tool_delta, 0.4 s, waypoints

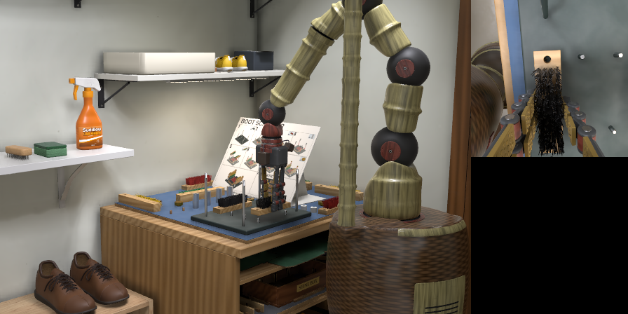R 112 464 1905, 1 100 1, -72 0 69, 33. Base. Camera 541, 0 17 99, 100 -1 0

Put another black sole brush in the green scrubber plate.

R501495515500500500491 B500500500
